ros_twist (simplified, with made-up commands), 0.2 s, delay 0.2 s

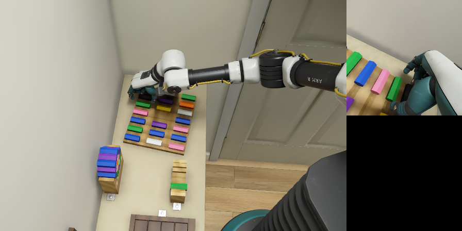R 399 -647 58, 3 5 -100, 86 -52 0, 42, tips 15 8 124, 15 85 126, 6 43 74, -10 40 66, -21 39 60. Camera 533 33 1040, -19 -50 -85, -95 32 2

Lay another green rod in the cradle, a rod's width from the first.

twist: {linear: {x: -0.002, y: 0.001, z: -0.045}, angular: {x: 0.00, y: 0.00, z: 0.00}}
gripper: {position: 0.042}
thumb: {thumb_x: 0.000, thumb_y: 0.000, thumb_z: 0.000}
index: {index_x: 0.000, index_y: 0.000, index_z: 0.000}
middle: {middle_x: 0.000, middle_y: 0.000, middle_z: 0.000}
ring: {ring_x: 0.000, ring_y: 0.000, ring_z: 0.000}
little: {little_x: 0.000, little_y: 0.000, little_z: 0.000}
